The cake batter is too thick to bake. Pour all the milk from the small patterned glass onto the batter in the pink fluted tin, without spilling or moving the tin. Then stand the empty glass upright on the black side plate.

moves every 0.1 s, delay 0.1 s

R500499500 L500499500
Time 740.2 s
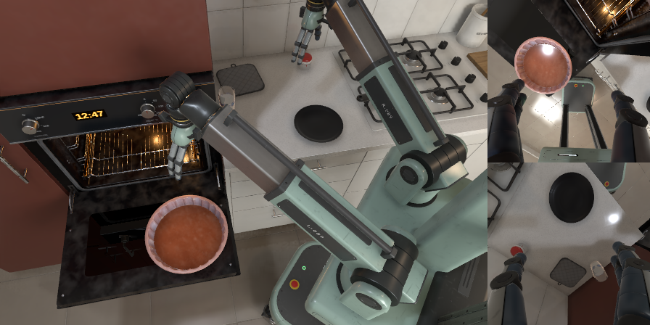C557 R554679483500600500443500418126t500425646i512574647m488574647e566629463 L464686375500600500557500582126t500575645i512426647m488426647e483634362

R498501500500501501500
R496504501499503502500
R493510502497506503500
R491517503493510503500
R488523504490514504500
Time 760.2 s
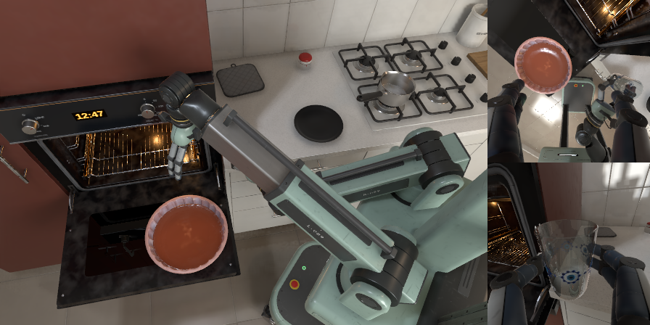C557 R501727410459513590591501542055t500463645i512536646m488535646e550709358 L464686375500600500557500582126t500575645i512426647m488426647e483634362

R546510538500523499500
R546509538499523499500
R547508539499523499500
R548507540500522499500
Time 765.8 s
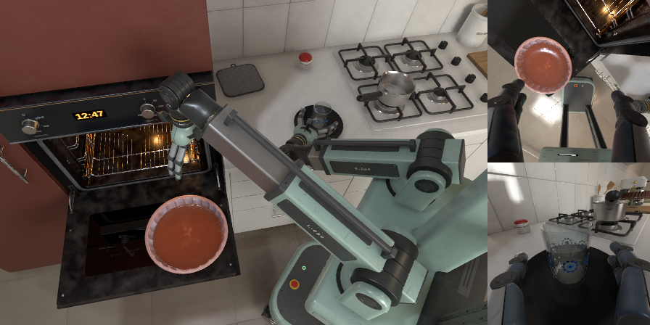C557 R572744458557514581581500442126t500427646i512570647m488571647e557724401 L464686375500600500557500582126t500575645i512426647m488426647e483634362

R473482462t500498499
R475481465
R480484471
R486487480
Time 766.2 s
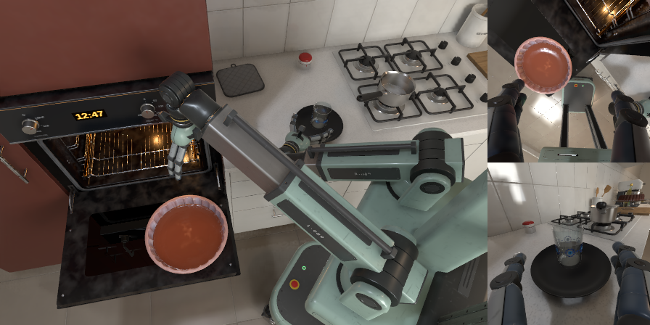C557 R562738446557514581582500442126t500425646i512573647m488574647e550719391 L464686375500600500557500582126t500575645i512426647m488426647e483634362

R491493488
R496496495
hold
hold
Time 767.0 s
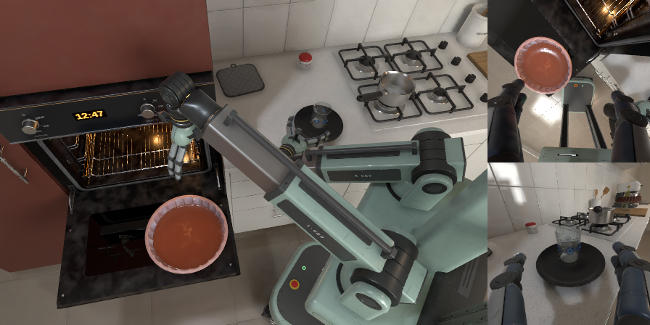C557 R559735441557514581581500442126t500425645i512574647m488574647e546717387 L464686375500600500557500582126t500575645i512426647m488426647e483634362

hold
hold
hold
hold
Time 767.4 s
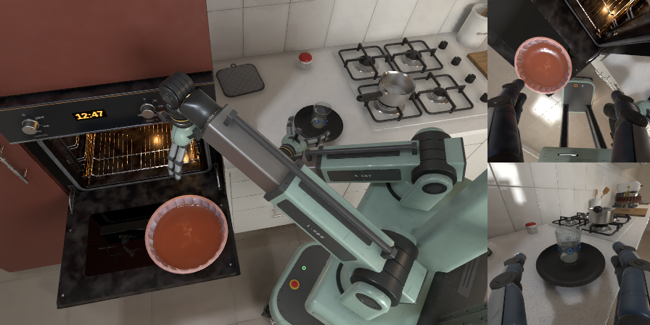C557 R559736441557514581581500442126t500425645i512574647m488574647e546717387 L464686375500600500557500582126t500575645i512426647m488426647e483634362

hold
hold
hold
hold
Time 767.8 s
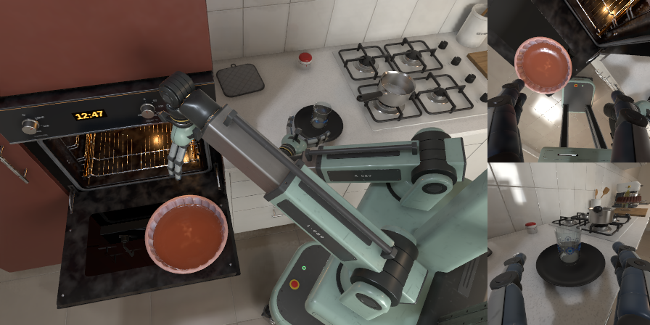C557 R559736441557514581581500442126t500425645i512574647m488574647e546717387 L464686375500600500557500582126t500575645i512426647m488426647e483634362

hold
hold
hold
hold
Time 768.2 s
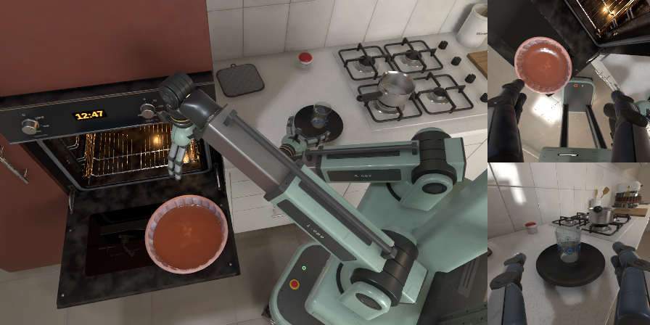C557 R559736441557514581581500442126t500425645i512574647m488574647e546717387 L464686375500600500557500582126t500575645i512426647m488426647e483634362

done
